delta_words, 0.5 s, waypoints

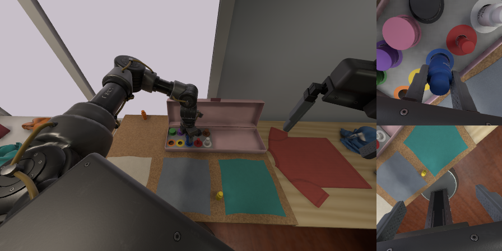R 255 183 143, 0 100 0, 87 0 -50, 110. L 3 586 445, 0 100 0, 48 0 -88, 34. Base. Head 30 47. Camera 1463, 0 73 68, 100 0 0

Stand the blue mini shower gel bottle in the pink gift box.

R right 0 L right 1 down 3 near 1 tipaway 0 close 6 B500500500 E500501
